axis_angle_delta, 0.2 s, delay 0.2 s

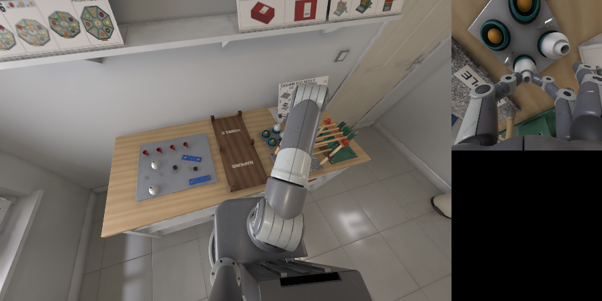R 670 -339 92, 9 0 -100, 92 -39 8, 14, tips 0 -19 175, 30 95 176, 0 18 177, -30 94 176. Base. Head -5 57. Camera 7 152 923, 54 -4 -84, -8 -100 0

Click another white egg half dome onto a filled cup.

position: -0.1 0.0 -0.8; rotation: 0.36 0.93 0.00 0.5; gripper: 0.0; thumb: 0.0 0.6 -0.2; index: 0.0 0.0 0.0; middle: 0.0 -1.1 -0.4; ring: 0.0 0.0 0.0
base: 0.0 0.0 0.0
head: 0.1 0.0
